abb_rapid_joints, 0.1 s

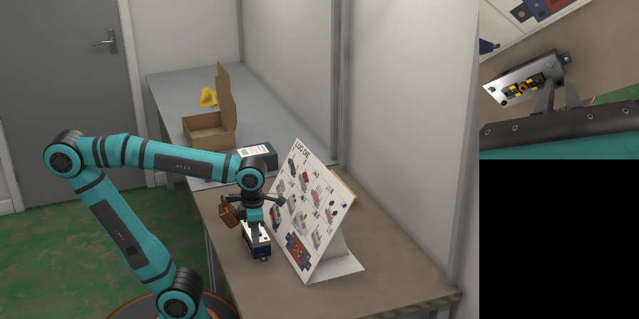R joints 6 -33 134 0 79 168, 321 -30 74, -1 0 -100, 10 -99 0, 18. Base. Camera 360 -1512 1108, -4 89 -46, 100 1 -6
MoveAbsJ [6.4,-32.8,134.4,-0.1,78.6,167.8], vmax, fine, tool0;
g_MoveTo 18.2;
Set_base [0.0,0.0,0.0];

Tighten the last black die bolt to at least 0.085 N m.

MoveAbsJ [6.4,-32.8,134.3,-0.1,78.8,166.3], vmax, fine, tool0;
g_MoveTo 23.2;
Set_base [0.2,-0.1,0.0];
